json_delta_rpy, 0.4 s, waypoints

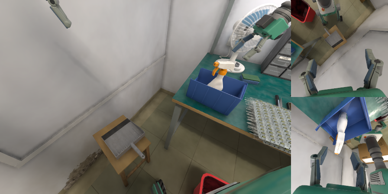R 438 -565 1019, 14 49 -86, -96 28 0, 65. L 462 104 1156, 0 0 -100, 0 100 0, 116. Base. Camera 120 -31 1226, 68 -23 -70, -33 -94 0

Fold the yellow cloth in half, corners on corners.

{"right": {"position": {"x": -2.0, "y": -6.5, "z": 17.4}, "rotation": {"roll": 0.0, "pitch": 0.1, "yaw": 0.1}}, "left": {"position": {"x": 0.2, "y": 0.0, "z": -0.1}}, "base": {"forward": 0.0, "left": -0.1, "turn_left": 0.0}}
